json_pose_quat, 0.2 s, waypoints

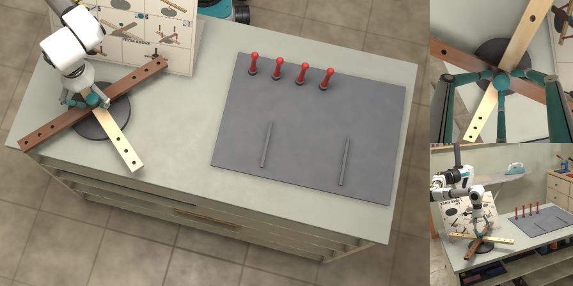R 701 -313 92, 0 0 -100, -46 89 0, 44, tips 0 -29 199, 25 14 200, -25 14 199. Base. Camera 1248 9 1422, -29 0 -96, 4 100 -1
{"arm": {"position": [0.701, -0.313, 0.092], "rotation": [0.000, -0.239, 0.971, 0.000], "gripper": 0.044, "thumb": [0.000, -0.029, 0.199], "index": [0.025, 0.014, 0.200], "middle": [-0.025, 0.014, 0.199]}, "base": [0.000, 0.000, 0.000]}

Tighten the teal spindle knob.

{"arm": {"position": [0.702, -0.313, 0.092], "rotation": [0.000, -0.505, 0.863, 0.001], "thumb": [0.000, -0.028, 0.199], "index": [0.024, 0.015, 0.200], "middle": [-0.024, 0.013, 0.199]}}
